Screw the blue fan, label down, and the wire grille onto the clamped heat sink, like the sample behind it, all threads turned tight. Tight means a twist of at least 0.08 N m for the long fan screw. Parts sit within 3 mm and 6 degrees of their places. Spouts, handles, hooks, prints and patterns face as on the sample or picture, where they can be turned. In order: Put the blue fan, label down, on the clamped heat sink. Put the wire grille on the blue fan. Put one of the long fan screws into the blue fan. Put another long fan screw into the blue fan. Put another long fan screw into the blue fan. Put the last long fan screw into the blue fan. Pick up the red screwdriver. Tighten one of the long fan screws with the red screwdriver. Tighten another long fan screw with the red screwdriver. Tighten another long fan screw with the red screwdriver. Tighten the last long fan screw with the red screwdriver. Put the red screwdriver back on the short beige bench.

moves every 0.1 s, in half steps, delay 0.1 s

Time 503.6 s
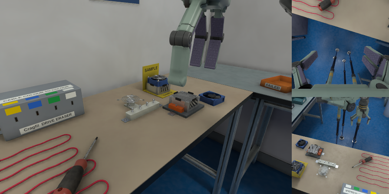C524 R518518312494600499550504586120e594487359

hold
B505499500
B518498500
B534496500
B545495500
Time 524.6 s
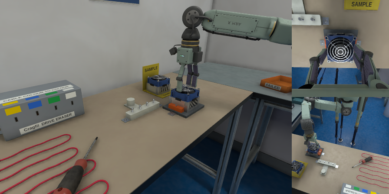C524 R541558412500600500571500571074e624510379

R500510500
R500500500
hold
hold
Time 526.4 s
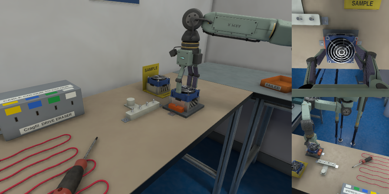C524 R542559412500600500571500571083e625511379

R503498503500502500500
R503496503500502500500
R501496501
R500496500
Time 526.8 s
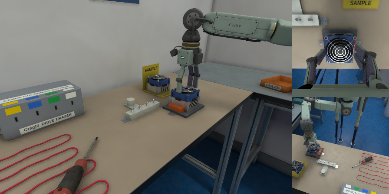C524 R542559412500600500572500570083e625511379

hold
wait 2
R500500500500500500488
hold
hold
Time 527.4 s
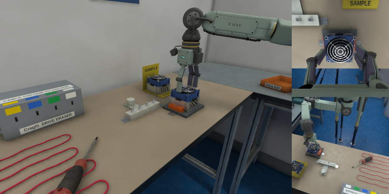C524 R542558412500600500572500570082e625510379

hold
hold
hold
R500500500500500500495
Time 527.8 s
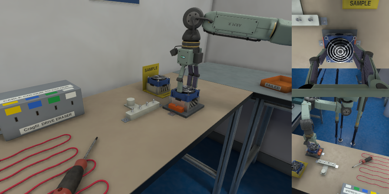C524 R542558412500600500572500570074e625510379

hold
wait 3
R499498499
R496494496500498500500
R496496496
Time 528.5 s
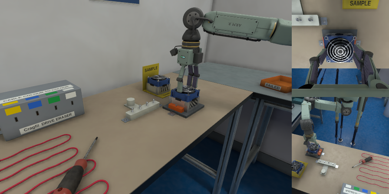C524 R542558412500600500572500570074e625510379

R499502499
R500506500
hold
R500502500
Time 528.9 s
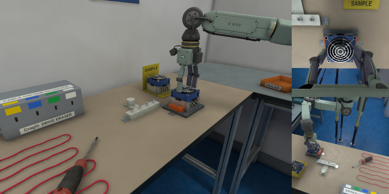C524 R541558412500600500571500570074e625510379

hold
hold
R500502500500500500510
R500502500500500500509
hold
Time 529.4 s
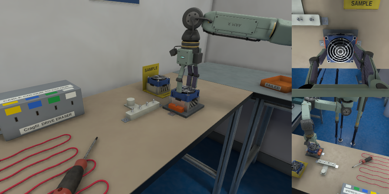C524 R541558412500600500571500570078e625510379

hold
hold
hold
R500490500500500500460
R499480499500500500460
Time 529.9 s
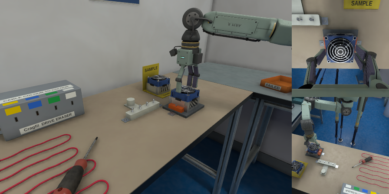C524 R541558412500600500571500570082e625510379

R493472499500500500460
R480472498500500500460
R456482497500500500460
R432492497500500500462
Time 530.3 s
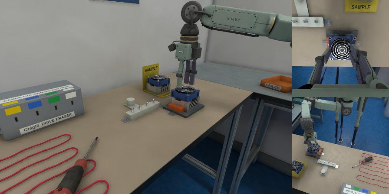C524 R537553411500600500571500570047e620507380

R414504496
R405510496
R411522496
R425536496
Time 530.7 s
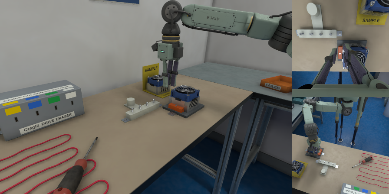C524 R521554411500600500571500570018e608507383

R448550498
R469558498
R484554499
R494542500
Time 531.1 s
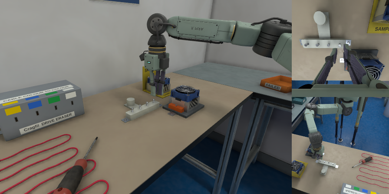C524 R511565410500600500571500570018e597512385

R497528500
R500518500
R501508499
hold
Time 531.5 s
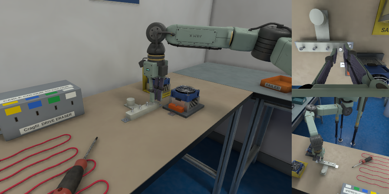C524 R511570410500600500571500570018e598514386

R500500500
hold
R500500500500500500489
hold
hold
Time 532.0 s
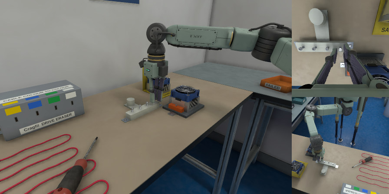C524 R511570410500600500571500570018e598514386

hold
hold
R499500501500500500497
hold
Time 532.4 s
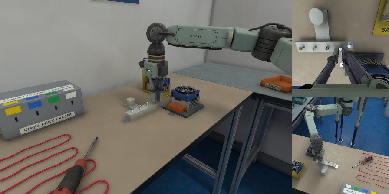C524 R511570410500600500571500570009e598514386

R500500500
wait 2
R500486500
R500468500
R503446500500498500500
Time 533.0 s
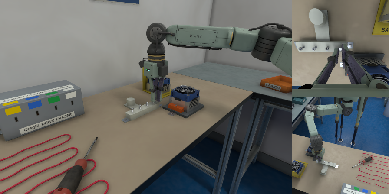C524 R511569410500600500571500570009e598514386

R511432500500494500500
R521416501500488500500
R535412500500482500500
R554428501500480500500
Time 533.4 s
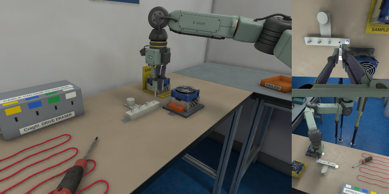C524 R514553410500600500567500574009e600505383

R572450502500478500500
R592474504499478499500
R606490503499476499500e591512481
R613500502499476499500e597514475
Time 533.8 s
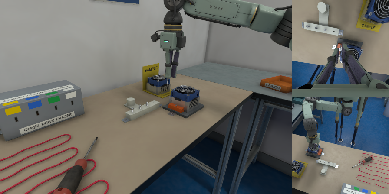C524 R527544410499600500556500583009e610503381

R610502502500478500500e595492463
R598504501499482499500e581486460
R578508501499484499500e563498468
R551514501499490499500
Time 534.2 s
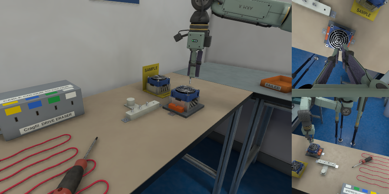C524 R551544411499600500541500591009e633503373

R527516500
R511510500
hold
hold
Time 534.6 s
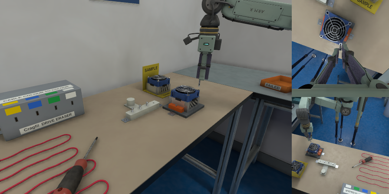C524 R556547411500600500539500592009e636505372

hold
R499502501
R499508501
R499512501
R500512500
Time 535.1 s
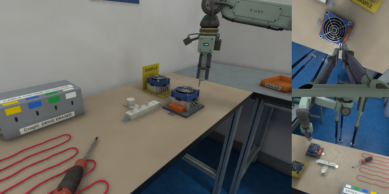C524 R556548411500600500539500592009e636505372

R500510500
R500512500
R500512500
R500512500
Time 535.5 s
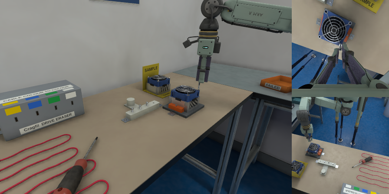C524 R556550411500600500539500592009e636506372

R500510500
R500508500
hold
hold
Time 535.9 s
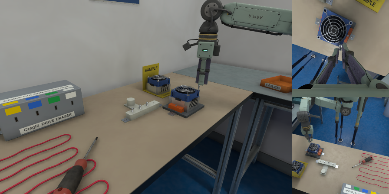C524 R556552411500600500539500592009e636507372

hold
R500508500500498500500
R500516500
R500522500
R501520499
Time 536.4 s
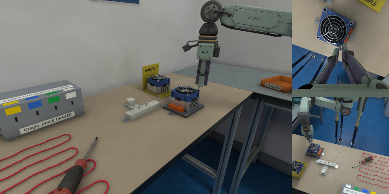C524 R556554411500600500538500593009e636508372

R500516500
R500512500500504500500
R499508499500516500500
R497504500501530501500
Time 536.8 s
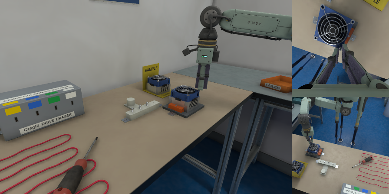C524 R556557411500600499540501592009e637509372

R499502499501538501500
R499500499500536500500
R497498500500524500500
R499496501
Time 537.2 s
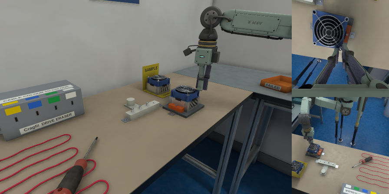C524 R556557411500600499561500579009e637508372

R499496501
hold
hold
R500500500500500500500
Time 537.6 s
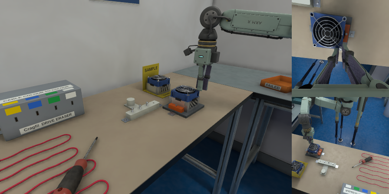C524 R556557411500600499563500578009e637508372

hold
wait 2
R500500500500500500509
hold
hold
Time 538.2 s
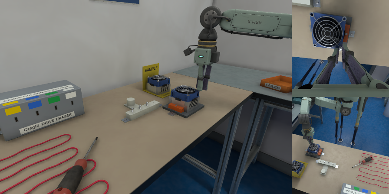C524 R556557411500600499563500578009e637507372

hold
hold
hold
R497488500
R494476500
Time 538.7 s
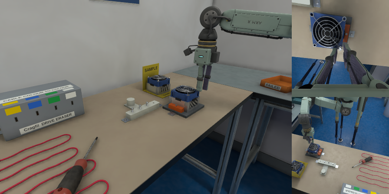C524 R556557411500600499563501578018e637507372

R477472498
R456478497500502500500
R426488494501504499500
R403498492501506499500
